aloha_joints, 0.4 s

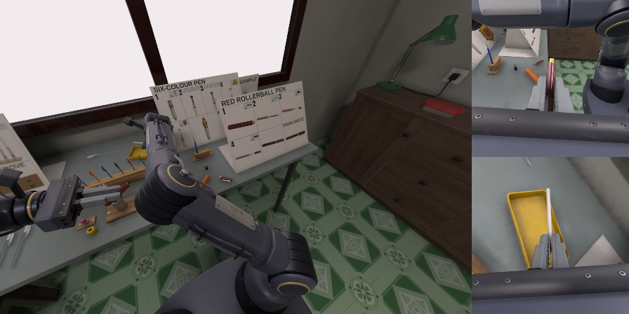R joints -53 69 -73 63 69 47 105, 700 38 70, 63 28 -72, 72 -56 41, 5. L joints 11 9 -1 104 52 89 64, 381 125 178, -6 -96 -26, -100 7 0, 12. Torso joints 291. Base. Camera 44 -38 527, 62 -34 -71, -48 -88 0
[0.196, 0.158, -0.010, 1.814, 0.904, 1.557, 1.109, 0.11, -0.932, 1.198, -1.276, 1.100, 1.206, 0.816, 1.828, 0.04, 0.291, 0.000, 0.000, 0.000]

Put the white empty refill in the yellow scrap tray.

[0.196, 0.157, -0.010, 1.812, 0.904, 1.558, 1.111, 0.00, -0.923, 1.227, -1.237, 1.149, 1.264, 0.756, 1.755, 0.00, 0.290, 0.000, 0.000, 0.000]
